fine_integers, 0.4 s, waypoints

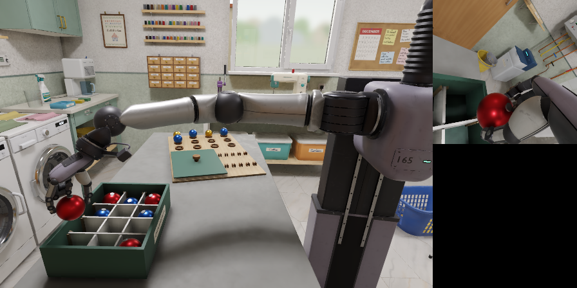R 312 -751 1009, 5 -7 -100, 79 -61 8, 35, tips 12 6 105, 12 70 105, 5 36 58, -8 35 51. Base. Camera 696 -362 1315, -93 -16 -34, -18 98 2
31232,-75112,100861,27425,13489,294,3465,1248,615,10453,1243,7046,10550,539,3634,5785,-809,3490,5076,0,0,0

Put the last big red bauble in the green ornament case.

31115,-75118,100896,27416,13483,330,1967,1275,933,10459,1277,6661,10548,538,3635,5775,-807,3493,5067,2168,328,-13
